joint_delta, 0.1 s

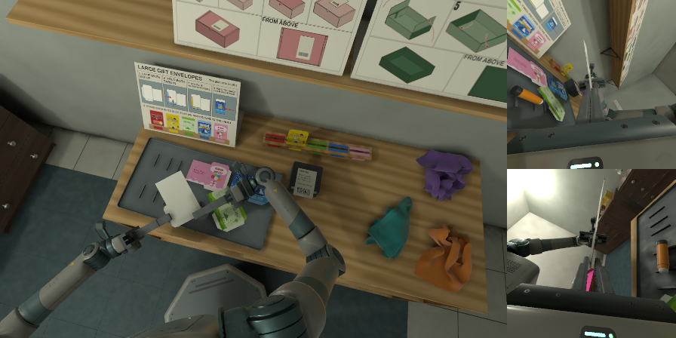R joints 8 32 -18 103 -64 82 -10, 414 -96 192, -22 97 -9, 34 -1 -94, 15. L joints 15 44 -57 112 -22 25 128, 427 1 196, 22 -97 11, -34 3 94, 0. Torso joints 821. Base. Camera 179 -219 1131, 34 -10 -93, -26 -96 1

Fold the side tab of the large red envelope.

R504535526480518526465503
